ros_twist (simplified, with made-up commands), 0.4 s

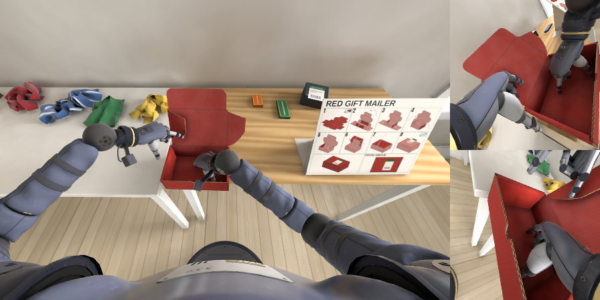R 434 79 814, 0 0 -100, 68 73 0, 68, tips 16 -10 123, 16 103 124, 7 43 74, -10 40 66, -21 40 59. L 493 202 926, 18 -20 -96, -64 72 -27, 70, tips 15 12 123, 15 -102 124, 7 -44 74, -10 -40 66, -21 -39 60. Base. Head 0 55. Camera 119 -1 1431, 58 0 -82, 0 -100 0

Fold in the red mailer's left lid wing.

right_twist: {linear: {x: 0.000, y: 0.000, z: 0.000}, angular: {x: 0.00, y: 0.00, z: 0.00}}
right_gripper: {position: 0.053}
right_thumb: {thumb_x: 0.000, thumb_y: 0.000, thumb_z: 0.000}
right_index: {index_x: -0.002, index_y: -0.008, index_z: 0.001}
right_middle: {middle_x: 0.000, middle_y: 0.000, middle_z: 0.000}
right_ring: {ring_x: 0.000, ring_y: 0.000, ring_z: 0.000}
right_little: {little_x: 0.000, little_y: 0.000, little_z: 0.000}
left_twist: {linear: {x: -0.045, y: 0.084, z: 0.007}, angular: {x: -0.08, y: -0.05, z: -0.59}}
left_gripper: {position: 0.068}
left_thumb: {thumb_x: 0.000, thumb_y: 0.000, thumb_z: 0.000}
left_index: {index_x: 0.000, index_y: 0.008, index_z: 0.003}
left_middle: {middle_x: 0.000, middle_y: 0.000, middle_z: 0.000}
left_ring: {ring_x: 0.000, ring_y: 0.000, ring_z: 0.000}
left_little: {little_x: 0.000, little_y: 0.000, little_z: 0.000}
cmd_vel: {linear: {x: 0.000, y: 0.000}, angular: {z: 0.000}}
head: {pan: 0.00, tilt: 0.00}
